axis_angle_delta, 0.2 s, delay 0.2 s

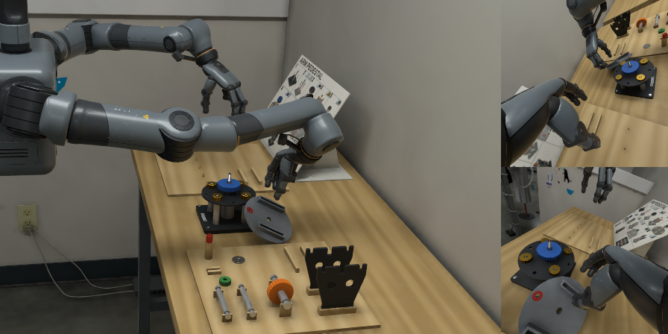R 648 -62 967, -31 0 -95, 2 100 -1, 47, tips 17 15 124, 26 79 125, 6 79 124, -13 41 67. L 557 206 1074, -1 0 -100, -78 63 1, 75, tips 17 -1 123, 28 -92 125, 6 -92 124, -13 -40 67. Base. Camera 171 -1664 1723, 23 89 -39, 97 -22 6

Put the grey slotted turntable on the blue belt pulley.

right position: 0.1 0.0 -0.5; rotation: -0.49 -0.85 -0.20 0.2; gripper: 4.8; thumb: 0.0 -0.1 0.0; index: 0.0 0.0 0.0; middle: 0.0 0.0 0.0; ring: 0.0 0.0 0.0
left position: 0.0 0.0 0.0; gripper: 7.6; thumb: 0.0 0.0 0.0; index: 0.0 0.0 0.0; middle: 0.0 0.0 0.0; ring: 0.0 0.0 0.0
base: 0.0 0.0 0.0
